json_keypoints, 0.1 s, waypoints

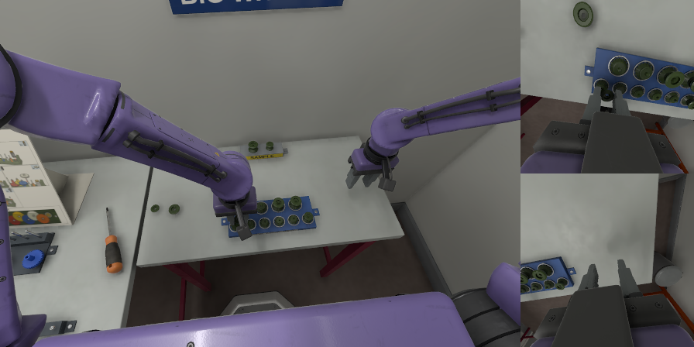R 423 -311 92, 0 0 -100, 1 -100 0, 38. L 360 26 65, 0 1 -100, 1 -100 -1, 24. Base. Head -6 57. Camera 121 -8 636, 55 -5 -84, -10 -99 0
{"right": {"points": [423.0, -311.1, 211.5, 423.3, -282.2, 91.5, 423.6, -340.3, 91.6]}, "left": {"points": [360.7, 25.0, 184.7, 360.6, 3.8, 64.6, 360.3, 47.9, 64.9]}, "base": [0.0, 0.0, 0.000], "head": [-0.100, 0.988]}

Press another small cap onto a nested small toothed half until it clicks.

{"right": {"points": [423.5, -310.6, 211.7, 423.5, -281.6, 91.7, 423.5, -339.7, 91.7]}, "left": {"points": [356.8, -1.6, 180.6, 356.8, -12.1, 60.7, 356.7, 8.2, 60.6]}, "base": [0.4, 0.0, 0.000], "head": [-0.101, 0.988]}
